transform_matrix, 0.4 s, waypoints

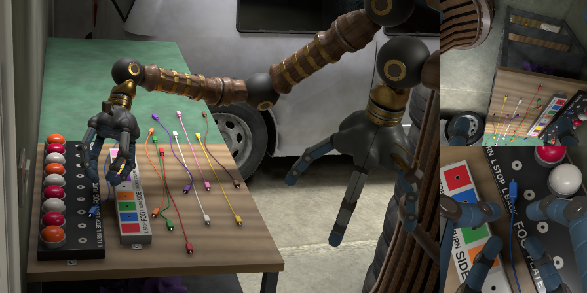R 795 -167 96, 24 62 -74, 47 -74 -47, 48, tips 0 -34 179, 34 0 179, 0 34 179, -34 0 179. L 395 367 322, 5 -20 -98, 53 83 -15, 195, tips 0 110 179, 110 0 179, 0 -110 179, -110 0 179. Base. Camera 891 1336 885, -23 -88 -42, -97 21 10
right matrix: 0.848 0.473 0.237 0.795 0.241 -0.744 0.624 -0.167 0.472 -0.472 -0.745 0.096; gripper: 0.048; thumb: 0.000 -0.034 0.179; index: 0.034 0.000 0.179; middle: 0.000 0.034 0.179; ring: -0.034 0.000 0.179
left matrix: -0.846 0.531 0.047 0.395 0.512 0.835 -0.203 0.367 -0.147 -0.148 -0.978 0.322; gripper: 0.195; thumb: 0.000 0.110 0.179; index: 0.110 0.000 0.179; middle: 0.000 -0.110 0.179; ring: -0.110 0.000 0.179
base: 0.000 0.000 0.000

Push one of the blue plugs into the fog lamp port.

right matrix: 0.837 0.485 0.251 0.817 0.217 -0.717 0.662 -0.106 0.502 -0.500 -0.706 0.067; gripper: 0.035; thumb: 0.000 -0.027 0.179; index: 0.027 0.000 0.179; middle: 0.000 0.026 0.179; ring: -0.026 0.000 0.179
left matrix: -0.846 0.531 0.047 0.395 0.512 0.835 -0.202 0.368 -0.147 -0.147 -0.978 0.322
